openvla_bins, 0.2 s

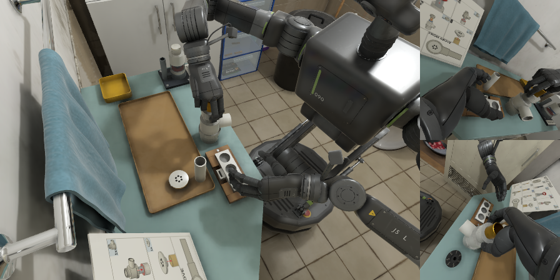R 2 -89 663, -4 56 82, 37 77 -51, 45, tips 14 17 124, 23 77 125, 5 77 125, -10 43 56, -22 42 51. L 98 61 592, -55 -45 70, 82 -45 35, 85, tips 15 3 124, 21 -96 126, 4 -97 126, -13 -97 122, -28 -97 106. Base. Camera 1392, 4 -57 -82

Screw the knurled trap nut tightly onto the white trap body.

128 128 128 125 170 188 81 128 128 128 128 128 128 128 128 128 128 128 128 128 128 128 128 128 128 128 128 128 227 128 128 128 128 128 128 128 128 128 128 128 128 128 128 128 128 128 128
